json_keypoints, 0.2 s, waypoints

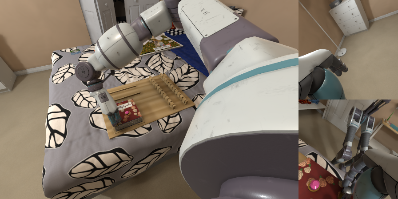R 550 -330 771, -2 -2 -100, -88 48 1, 12, tips 20 41 152, 33 74 154, 9 72 154. L 789 338 1074, 0 0 -100, -100 0 0, 119, tips 22 14 152, 30 -130 154, 6 -130 154. Base. Head -60 45. Camera 200 -70 1307, 35 -61 -71, -87 -50 0
{"right": {"points": [552.2, -327.8, 890.9, 564.1, -337.3, 770.8, 536.5, -322.1, 771.0], "thumb": [20.2, 40.9, 152.4], "index": [33.3, 74.1, 153.8], "middle": [8.7, 71.5, 153.9]}, "left": {"points": [788.6, 338.5, 1193.8, 719.1, 338.3, 1073.7, 858.1, 338.3, 1073.8], "thumb": [21.5, 13.7, 151.9], "index": [29.9, -129.6, 153.6], "middle": [5.8, -130.1, 154.5]}, "base": [0.0, 0.0, 0.000], "head": [-1.048, 0.784]}

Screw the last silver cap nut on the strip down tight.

{"right": {"points": [550.8, -330.9, 889.9, 554.5, -340.9, 770.0, 544.6, -323.6, 769.9], "thumb": [22.6, 50.9, 149.4], "index": [32.4, 68.6, 152.2], "middle": [8.4, 66.2, 151.5]}, "left": {"points": [788.4, 338.3, 1194.2, 719.0, 338.3, 1074.2, 858.0, 338.3, 1074.2]}, "base": [-0.1, -0.1, 0.000], "head": [-1.046, 0.785]}
